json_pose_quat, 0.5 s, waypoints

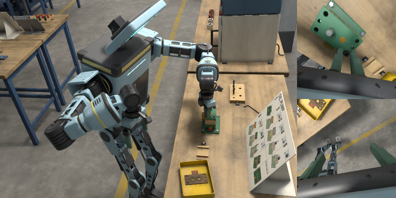R 340 -360 321, -1 0 -100, 0 -100 0, 110. L 452 117 112, 0 1 -100, 73 -69 -1, 19. Base. Camera 956 -1090 1196, -48 65 -59, 85 52 -11
{"right": {"position": [0.340, -0.360, 0.321], "rotation": [0.000, -1.000, 0.000, 0.003], "gripper": 0.110}, "left": {"position": [0.452, 0.117, 0.112], "rotation": [0.007, -0.918, -0.395, -0.002], "gripper": 0.019}, "base": [0.000, 0.000, 0.000]}

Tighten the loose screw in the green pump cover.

{"right": {"rotation": [0.000, -1.000, 0.001, 0.000]}, "left": {"position": [0.451, 0.118, 0.112], "rotation": [0.007, -0.761, -0.649, -0.005]}}
